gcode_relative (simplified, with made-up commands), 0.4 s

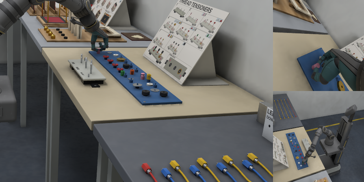R 553 282 17, 0 0 -100, 95 32 0, 4, tips 15 26 91, 15 48 92, 5 36 62. Base. Camera 35 -1536 470, 34 89 -31, 94 -33 8

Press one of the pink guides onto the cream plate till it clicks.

G91 G1 X0.0 Y0.0 Z0.0 A0.0 B0.0 C0.0 S0.0
M100 (thumb) 1.0 7.3 -1.8
M100 (index) 1.2 -6.2 -2.4
M100 (middle) 0.1 0.0 -4.3
